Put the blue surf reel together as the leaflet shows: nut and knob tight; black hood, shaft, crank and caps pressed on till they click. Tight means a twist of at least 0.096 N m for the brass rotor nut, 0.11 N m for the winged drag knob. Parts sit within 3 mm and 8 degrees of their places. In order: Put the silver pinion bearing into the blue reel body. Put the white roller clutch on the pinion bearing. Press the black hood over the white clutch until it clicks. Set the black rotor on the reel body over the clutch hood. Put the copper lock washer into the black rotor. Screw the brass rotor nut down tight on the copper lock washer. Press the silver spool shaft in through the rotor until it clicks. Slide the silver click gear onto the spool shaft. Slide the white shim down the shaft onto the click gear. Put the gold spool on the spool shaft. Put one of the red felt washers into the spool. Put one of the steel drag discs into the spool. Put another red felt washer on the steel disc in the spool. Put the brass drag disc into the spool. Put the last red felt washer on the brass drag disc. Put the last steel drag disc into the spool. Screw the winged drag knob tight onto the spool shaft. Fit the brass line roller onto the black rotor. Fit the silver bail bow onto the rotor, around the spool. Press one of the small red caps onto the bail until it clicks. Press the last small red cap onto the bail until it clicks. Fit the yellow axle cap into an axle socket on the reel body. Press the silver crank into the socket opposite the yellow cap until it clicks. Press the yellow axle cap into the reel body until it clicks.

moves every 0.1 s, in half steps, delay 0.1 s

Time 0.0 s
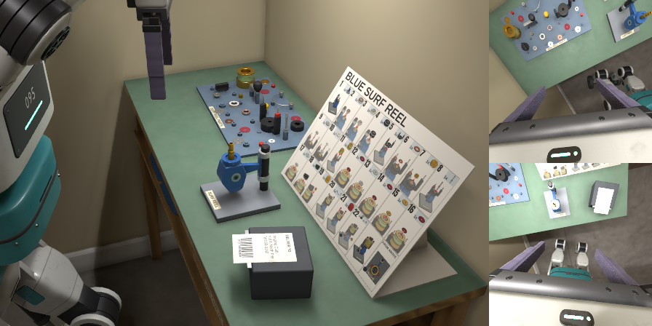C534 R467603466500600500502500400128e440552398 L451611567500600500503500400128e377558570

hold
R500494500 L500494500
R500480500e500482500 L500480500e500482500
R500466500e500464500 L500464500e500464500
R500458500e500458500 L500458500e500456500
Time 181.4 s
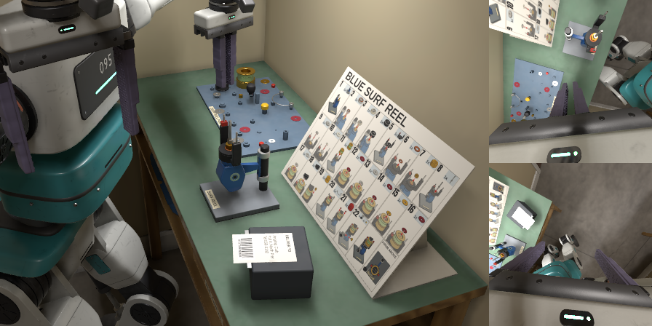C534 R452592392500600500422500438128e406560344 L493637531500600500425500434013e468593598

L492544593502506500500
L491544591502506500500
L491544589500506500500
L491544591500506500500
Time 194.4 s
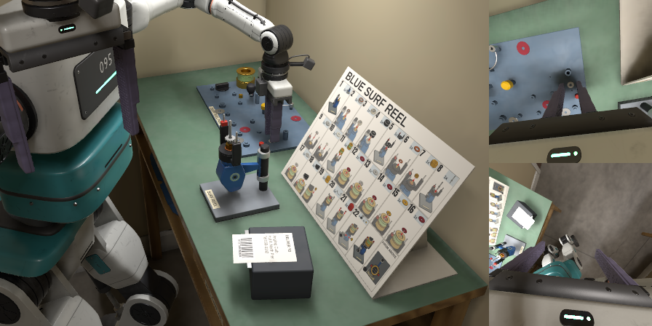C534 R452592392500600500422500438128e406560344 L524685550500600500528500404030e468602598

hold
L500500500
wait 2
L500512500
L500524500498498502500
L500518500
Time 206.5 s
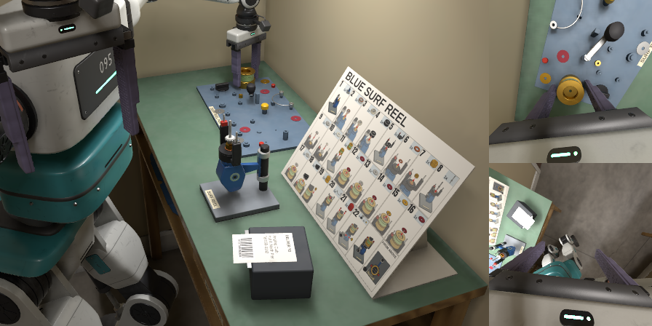C534 R452592392500600500422500438128e406560344 L507685634500600500431500428072e440600606

hold
L500500500500500500460
L500500500500500500460
L500500500500500500460
L500498500500500500460
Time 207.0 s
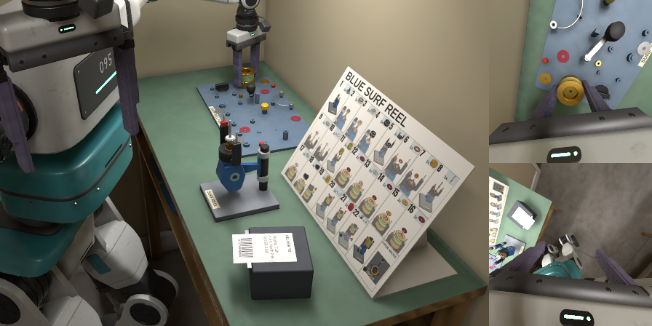C534 R452592392500600500422500438128e406560344 L507685634500600500431500428059e440600606

L500496500500500500490
L500476498500500500490
L498454492500500500490
L498438470
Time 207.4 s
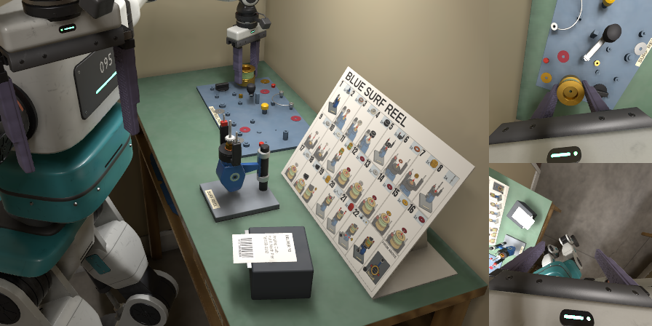C534 R452592392500600500422500438128e406560344 L507681634500600500431500428059e439600606

L496430448
L495434432500498500500e476504501
L495442420e478508500
L493450412e488504500
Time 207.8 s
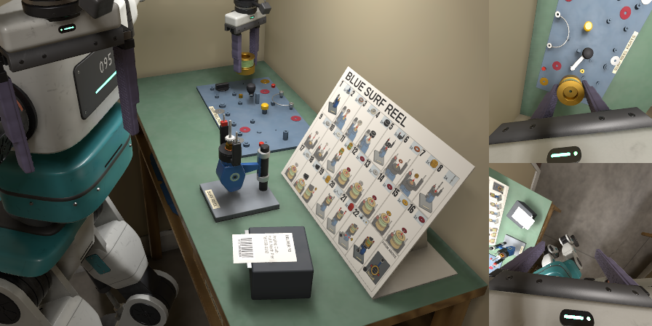C534 R452591392500600500422500438128e406560344 L507667622501600501431501427059e433600607

L493454410e492504500
L494458407
L494460403
L493464402
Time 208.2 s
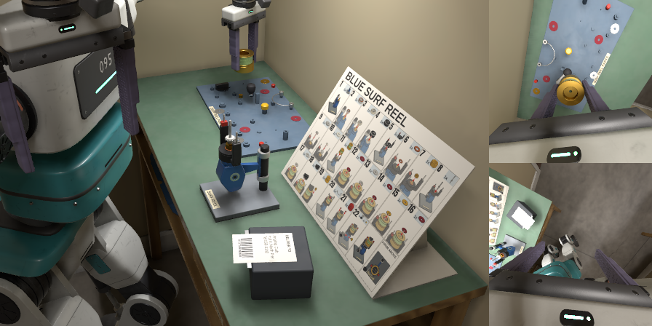C534 R452592392500600500422500438128e406560344 L505655599501600501432501427059e431601607

L493466402
L493468402
L495468401
L495470399
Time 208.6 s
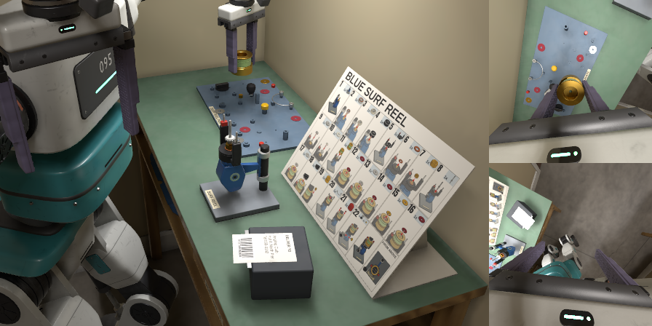C534 R452592392500600500422500438128e406560344 L503648578501600501432501427059e436600606

L493472400
L493472400498498502500
L495472399
L493474400
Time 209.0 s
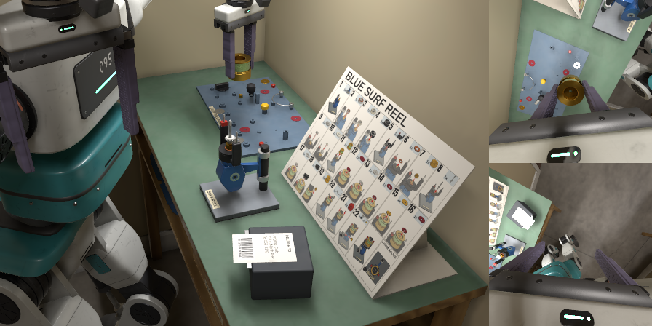C534 R451592392500600500422500438128e406560344 L502642558500600501432501426059e446598605

L493476400
L495476399e583478468
L493476400e582470462
L493478400e582464451
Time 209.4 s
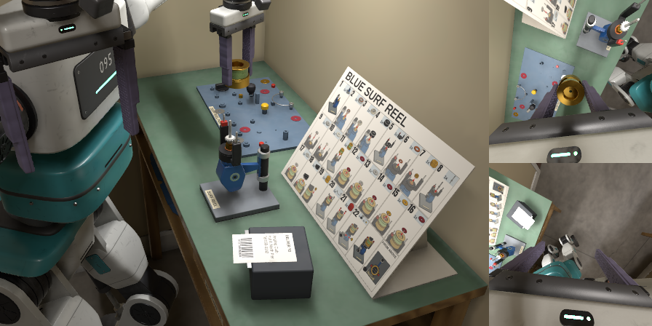C534 R452592392500600500422500438128e406560344 L500636533500600501432501426059e469592597

L492480398e583466443
L492480398
L495482399
L493486402
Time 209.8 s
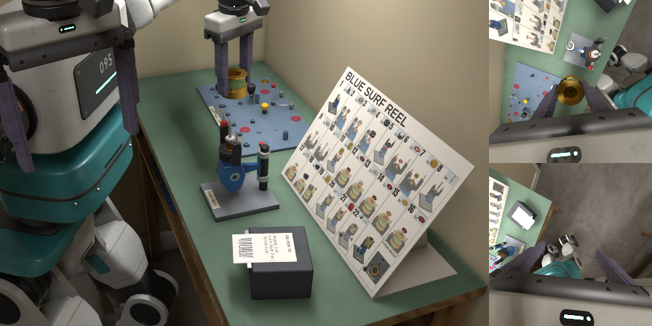C534 R452592392500600500422500438128e406560344 L498632511500600501432501426059e487585582

L494490407
L495498420
L496504436498498500500
L496510458
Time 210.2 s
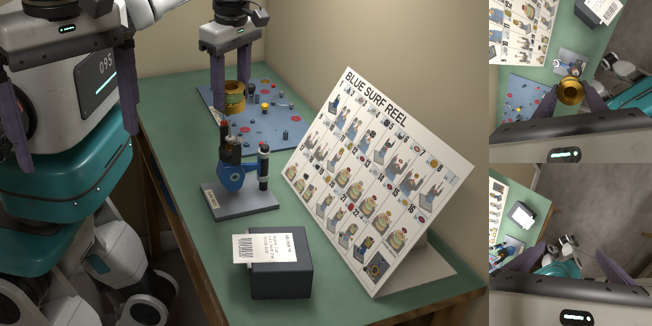C534 R452592392500600500422500438128e406560344 L497631494500600501432501426059e497581569

L498514478498500498500
L500510492
hold
hold
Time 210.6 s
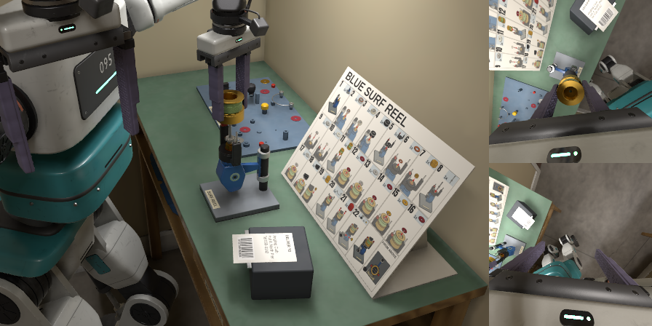C534 R452592392500600500422500438128e406560344 L497633490500600500433500426059e499581563

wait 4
L500500500
L502504500e498494500
L502508500
L500510500
L500510500
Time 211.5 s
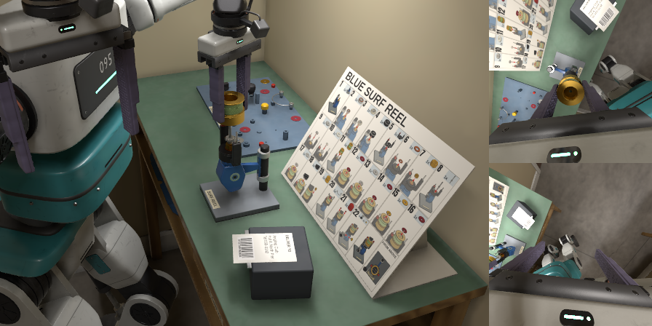C534 R452592392500600500422500438128e406560344 L497634490500600500433500426059e499581564

L500510500
L500512500
L500512500
L500510500
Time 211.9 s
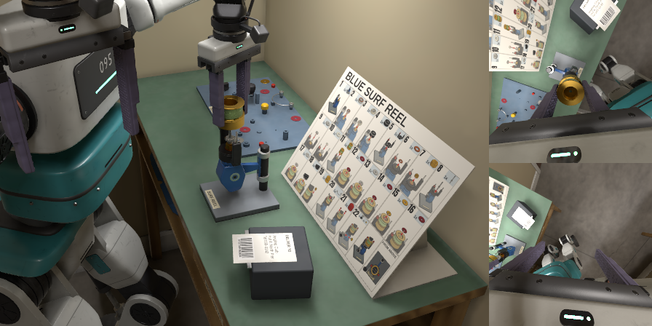C534 R452592392500600500422500438128e406560344 L497637490500600500433500426059e499582564

L500510500
L500510500
L500510500
L500510500
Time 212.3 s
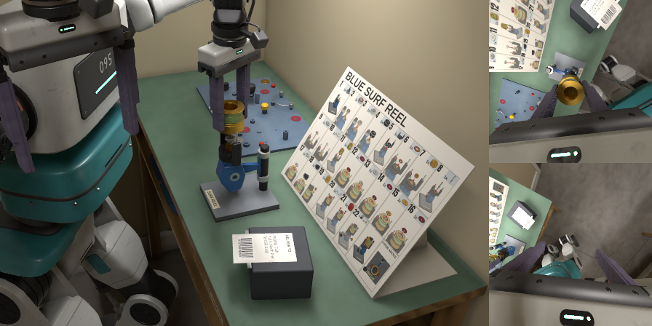C534 R452592392500600500422500438128e406560344 L497639490500600500433500426059e500583564

L500510500
L500510500
L500510500
L500510500
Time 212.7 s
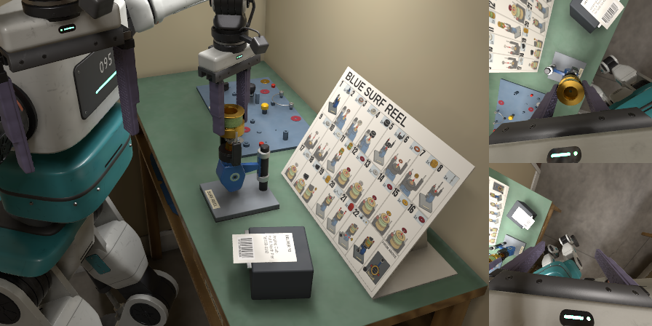C534 R452592392500600500422500438128e406560344 L497641490500600500433500426059e500584564

L500510500
L500512500
L500512500
L500510500
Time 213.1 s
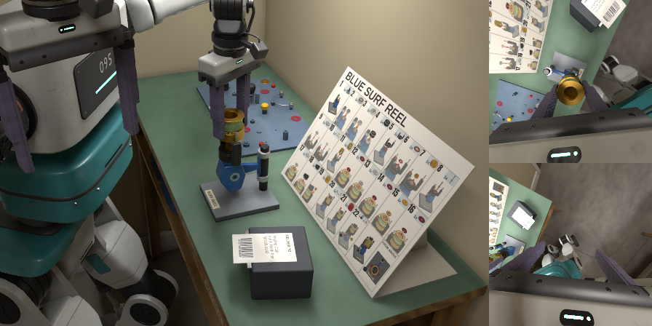C534 R452592392500600500422500438128e406560344 L497644490500600500433500426059e500585564

L500510500
L500510500
L500510500
L500510500
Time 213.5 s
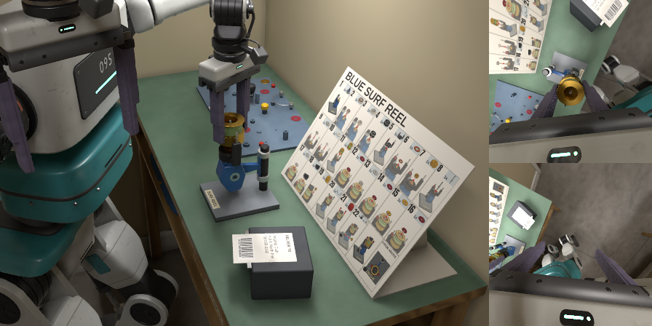C534 R452592392500600500422500438128e406560344 L497647490500600500433500426059e500587565

L500510500
L500510500
L498506500
L500502500
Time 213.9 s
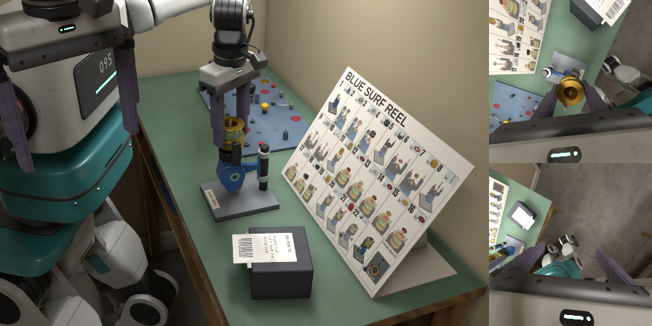C534 R452592392500600500422500438128e406560344 L497649490500600500433500426059e500588565

L500500500
hold
L500500500500500502510
L500500500500500502508
L500500500500500500500
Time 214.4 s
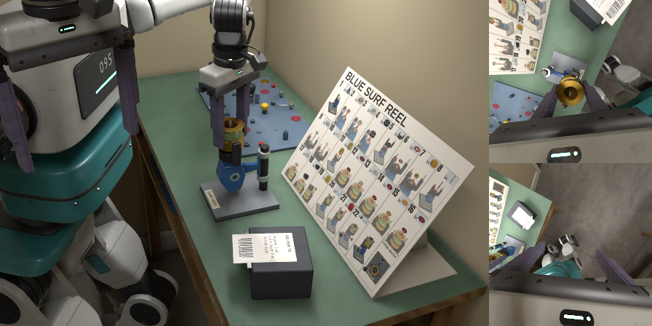C534 R452592392500600500422500438128e406560344 L497649490499600500433500426059e500588565

hold
hold
L500484500
L500462500
